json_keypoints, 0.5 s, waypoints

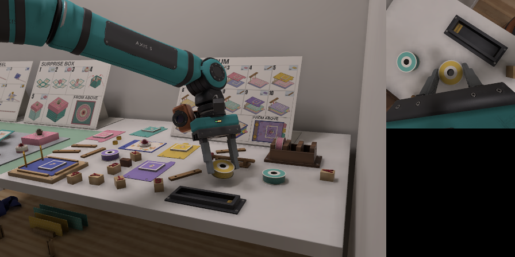R 732 -87 40, -11 -42 -90, -98 19 3, 55. Base. Camera 280 -690 345, 51 82 -27, 84 -54 -5
{"arm": {"points": [745.5, -36.5, 147.9, 769.3, -94.0, 38.7, 695.7, -80.1, 41.0]}, "base": [0.0, 0.0, 0.000]}

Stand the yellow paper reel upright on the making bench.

{"arm": {"points": [737.0, -114.6, 161.2, 768.5, -92.5, 42.1, 697.7, -87.1, 45.6]}}
